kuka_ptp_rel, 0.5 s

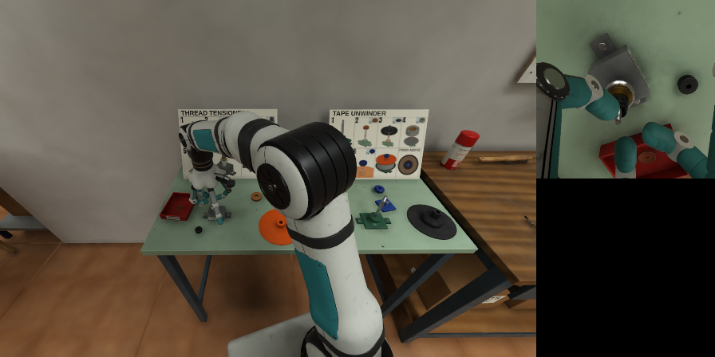R joints -21 20 94 0 66 -59, 569 197 96, 0 0 -100, 18 98 0, 27, tips 0 -21 132, 107 -35 134, 13 17 133, -12 17 132, -112 -36 130. Torso joints 531. Base. Head -17 41. Camera 23 162 645, 72 -22 -66, -30 -96 0

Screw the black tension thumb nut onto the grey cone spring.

PTP_REL {A1 -7.43, A2 0.18, A3 5.76, A4 0.20, A5 -6.28, A6 -5.57}
GRIP(34.9)
SET_thumb({thumb_x 0.0, thumb_y -4.3, thumb_z -0.1})
SET_middle({middle_x 1.8, middle_y 2.9, middle_z 0.0})
SET_ring({ring_x -2.4, ring_y 3.5, ring_z 0.0})
